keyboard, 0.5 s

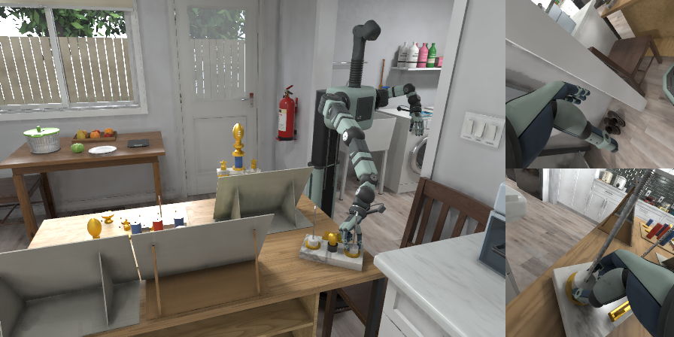R 365 668 1008, 14 89 -44, -95 -2 -32, 18, tips 14 18 104, 12 61 105, 5 36 58, -8 34 51. L 963 459 1900, 1 100 0, 4 0 100, 81, tips 13 10 103, 18 -89 104, 3 -90 105, -11 -90 102. Base. Camera 1507, 0 34 94, 100 -1 0

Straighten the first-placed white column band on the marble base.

R> a25 r1 w29 x18 thumb 2 10 -4 index 1 -8 -5 middle 0 0 -3 ring 0 1 -3 L> w1
